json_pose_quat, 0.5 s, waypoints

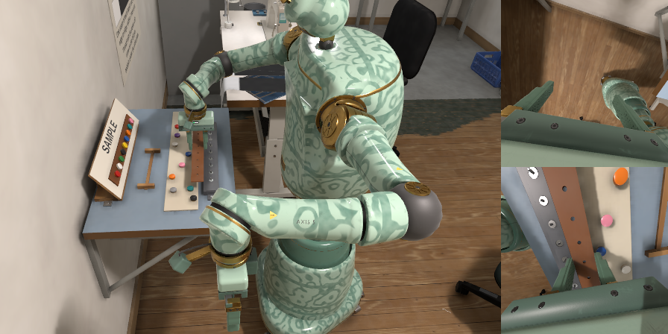R 418 -125 902, -1 0 -100, 100 -4 -1, 37. L 365 546 1056, 0 0 -100, 0 -100 0, 110. Base. Camera 400 966 1712, -11 -76 -64, -99 12 3
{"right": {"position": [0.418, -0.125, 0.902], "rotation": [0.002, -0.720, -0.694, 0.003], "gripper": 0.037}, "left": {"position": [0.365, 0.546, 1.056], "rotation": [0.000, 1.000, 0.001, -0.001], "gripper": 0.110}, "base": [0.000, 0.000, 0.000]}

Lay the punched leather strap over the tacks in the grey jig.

{"right": {"position": [0.379, -0.124, 0.898], "rotation": [0.003, -0.716, -0.698, 0.004], "gripper": 0.027}, "left": {"rotation": [0.000, 1.000, 0.000, 0.000]}}
